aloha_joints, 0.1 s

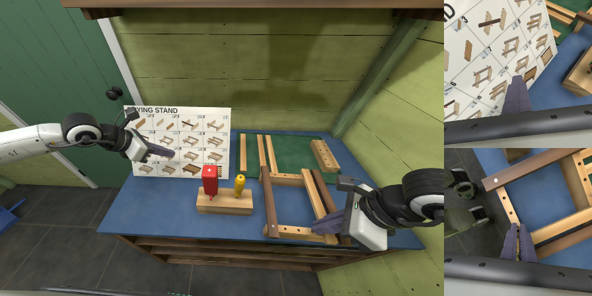R joints 93 81 -107 140 -101 68 2, 313 -253 900, 11 18 -98, 84 -54 -1, 6. L joints 82 73 -92 117 -100 43 5, 510 232 952, 48 -41 -77, -65 -76 0, 0. Torso joints 385. Base. Head 5 45. Camera 151 7 1356, 71 6 -71, 9 -100 0
[1.435, 1.274, -1.610, 2.037, -1.740, 0.752, 0.084, 0.00, 1.618, 1.412, -1.868, 2.436, -1.761, 1.191, 0.041, 0.05, 0.385, 0.000, 0.000, 0.000, 0.088, 0.784]

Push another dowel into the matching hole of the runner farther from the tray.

[1.435, 1.274, -1.610, 2.037, -1.739, 0.752, 0.084, 0.00, 1.610, 1.406, -1.872, 2.431, -1.770, 1.184, 0.043, 0.00, 0.385, 0.000, 0.000, 0.000, 0.089, 0.784]
